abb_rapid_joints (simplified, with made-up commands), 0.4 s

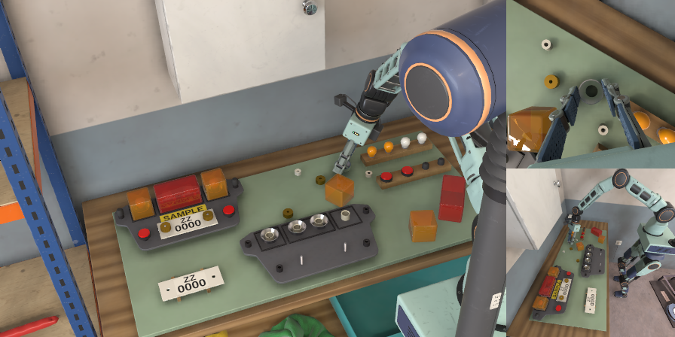R joints 7 59 3 77 24 33 110, 691 12 43, 25 23 -94, 71 -70 1, 43. Torso joints 427. Base. Camera -565 561 1187, 74 -18 -64, -30 -95 -8
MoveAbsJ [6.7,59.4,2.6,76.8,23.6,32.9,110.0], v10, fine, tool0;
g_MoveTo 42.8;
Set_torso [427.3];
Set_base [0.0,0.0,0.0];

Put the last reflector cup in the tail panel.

MoveAbsJ [6.9,48.0,3.7,87.7,23.4,34.2,107.2], v200, fine, tool0;
g_MoveTo 39.1;
Set_base [0.0,-0.3,0.0];
